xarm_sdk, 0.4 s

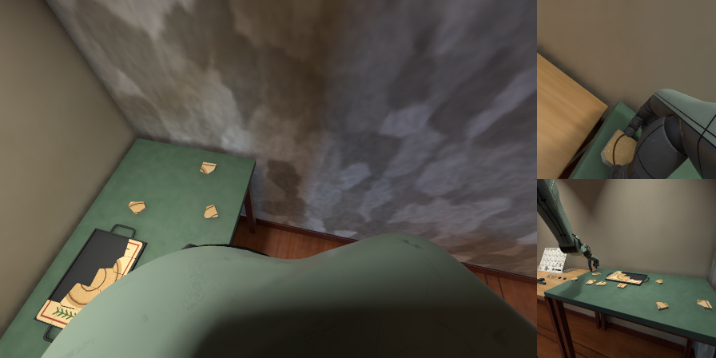R 351 689 21, 1 0 -100, 77 64 0, 31, tips 19 20 149, 20 90 150, 8 52 84, -14 49 74. Base. Camera 84 -42 849, 41 -33 -85, -62 -78 0
arm.set_servo_cartesian([350.6, 689.2, 20.9, 179.8, 0.2, 129.6])
arm.set_gripper_position(231)
arm.move_thumb(19.0, 20.4, 148.6)
arm.move_index(19.6, 89.5, 150.1)
arm.move_middle(8.3, 52.1, 83.8)
arm.move_ring(-13.7, 48.7, 74.3)
base.move(0.0, 0.0, 0.0)

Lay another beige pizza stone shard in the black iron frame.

arm.set_servo_cartesian([356.5, 679.4, 42.8, 180.4, -0.2, 127.0])
arm.set_gripper_position(120)
arm.move_thumb(19.4, 31.1, 147.6)
arm.move_index(20.7, 78.9, 148.9)
arm.move_middle(8.3, 52.0, 77.3)
arm.move_ring(-13.7, 49.9, 69.5)
base.move(0.1, 0.0, 0.0)
